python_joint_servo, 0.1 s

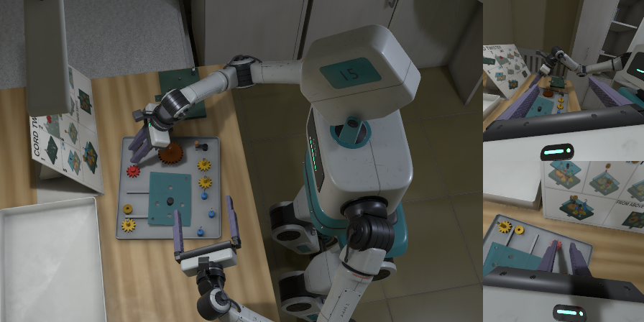R joints 54 27 -43 94 -141 92 34, 619 -173 77, 50 6 -87, 12 -99 0, 32. L joints 31 45 -14 105 -53 72 -37, 438 108 259, 2 -99 -10, -94 -6 33, 128. Torso joints 308. Base. Camera 491 847 1814, -9 -49 -87, -99 10 5
right.servo_j([0.939, 0.476, -0.748, 1.641, -2.469, 1.602, 0.594])
right.gripper.move(0.032)
left.servo_j([0.533, 0.782, -0.248, 1.830, -0.929, 1.251, -0.645])
left.gripper.move(0.128)
torso.move(0.308)
base.move(0.000, 0.000, 0.000)

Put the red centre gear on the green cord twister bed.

right.servo_j([0.938, 0.438, -0.775, 1.594, -2.498, 1.569, 0.601])
